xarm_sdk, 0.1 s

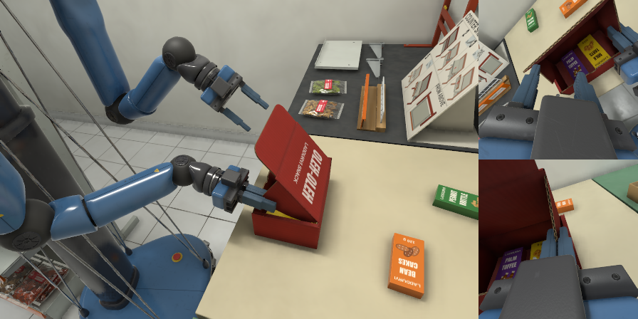R 532 -97 104, 93 -33 -16, -34 -94 -7, 6. L 498 59 230, 75 -30 -60, -66 -48 -58, 55. Camera 557 -510 573, -15 76 -63, 99 9 -12
right.set_servo_cartesian([532.5, -97.0, 104.1, -155.9, -80.0, -43.7])
right.set_gripper_position(56)
left.set_servo_cartesian([498.0, 59.1, 229.7, -135.6, -33.5, -82.2])
left.set_gripper_position(493)

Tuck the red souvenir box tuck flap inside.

right.set_servo_cartesian([532.9, -96.9, 103.7, -156.1, -79.9, -43.5])
right.set_gripper_position(0)
left.set_servo_cartesian([500.2, 37.2, 249.9, -135.4, -26.1, -87.8])
